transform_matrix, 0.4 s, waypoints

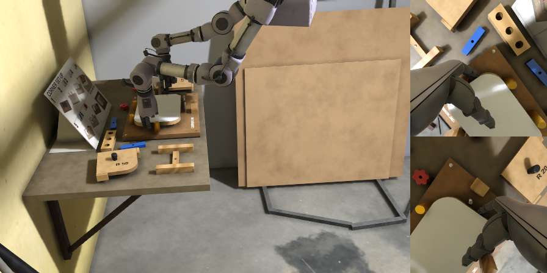R 578 -80 73, -28 74 -61, 18 -58 -79, 96, tips 15 -12 123, 26 103 125, 5 104 126, -11 40 66, -27 38 59. L 560 157 72, 26 -75 -61, 23 -57 79, 96, tips 15 11 123, 26 -105 124, 5 -105 125, -11 -40 66, -27 -38 59. Base. Camera -205 1624 876, 28 -82 -50, -95 -30 -5
right matrix: 0.942 0.178 -0.284 0.578 0.333 -0.585 0.740 -0.080 -0.034 -0.792 -0.610 0.073; gripper: 0.096; thumb: 0.015 -0.012 0.123; index: 0.026 0.103 0.125; middle: 0.005 0.104 0.126; ring: -0.011 0.040 0.066; little: -0.027 0.038 0.059
left matrix: 0.939 0.227 0.259 0.560 0.344 -0.569 -0.747 0.157 -0.022 0.790 -0.612 0.072; gripper: 0.096; thumb: 0.015 0.011 0.123; index: 0.026 -0.105 0.124; middle: 0.005 -0.105 0.125; ring: -0.011 -0.040 0.066; little: -0.027 -0.038 0.059
base: 0.000 0.000 0.000

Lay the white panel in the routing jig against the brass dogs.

right matrix: 0.939 0.175 -0.295 0.581 0.342 -0.546 0.765 -0.092 -0.027 -0.820 -0.572 0.074; gripper: 0.089; thumb: 0.016 -0.012 0.123; index: 0.025 0.097 0.127; middle: 0.005 0.089 0.126
left matrix: 0.937 0.224 0.267 0.555 0.347 -0.530 -0.774 0.170 -0.032 0.818 -0.575 0.072; gripper: 0.081; thumb: 0.015 -0.007 0.124; index: 0.026 -0.104 0.125; middle: 0.005 -0.104 0.125
